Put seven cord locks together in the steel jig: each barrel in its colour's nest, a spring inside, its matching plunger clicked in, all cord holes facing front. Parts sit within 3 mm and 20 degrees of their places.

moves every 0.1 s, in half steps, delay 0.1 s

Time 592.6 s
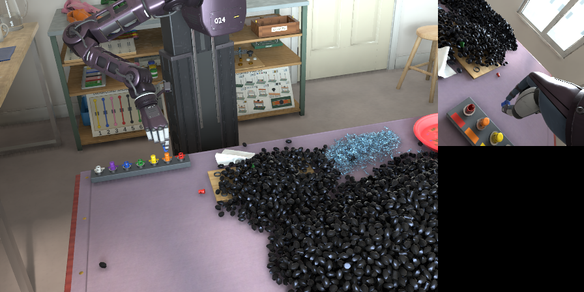C530 R442660540506600497537495407003t512528605i513550606m505537560r492534553l482533548e383600607

R395504506505526509500e509532586
R404506505503524508500e518538575
R420514505503520508500e525544558
R438522504503518508500e530548543
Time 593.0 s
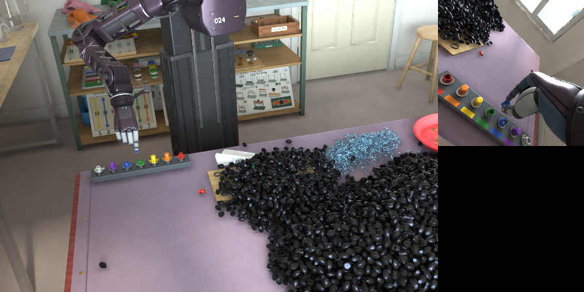C530 R422661541501600500521499402003t512528605i513550606m505537560r492534553l482533548e386607623

R464530502502512505500e523538523
R487532499e517526507
R498522499e509514499
Re503504499
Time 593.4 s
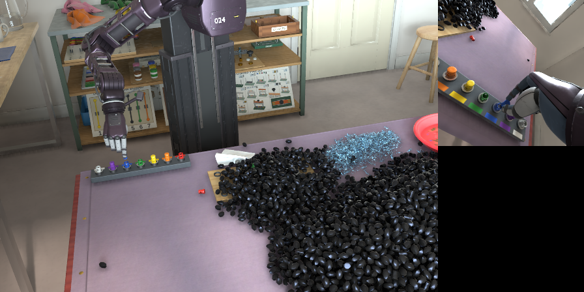C530 R417667541499600501516501401003t512528605i513550606m505537560r492534553l482533548e390612626

hold
hold
hold
hold
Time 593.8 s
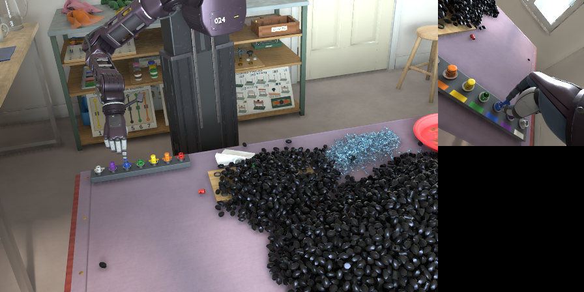C530 R417667541499600501516501401003t512528605i513550606m505537560r492534553l482533548e390612626

hold
R503500497
hold
hold
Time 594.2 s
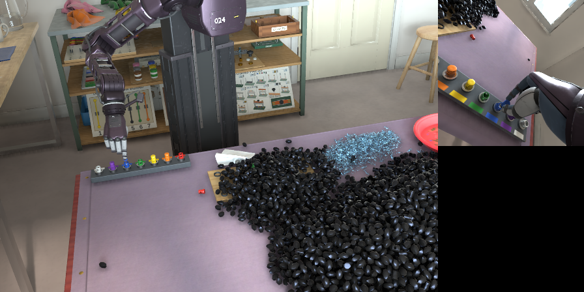C530 R417667541499600501516501401003t512528605i513550606m505537560r492534553l482533548e390612626

hold
R504498502
hold
hold
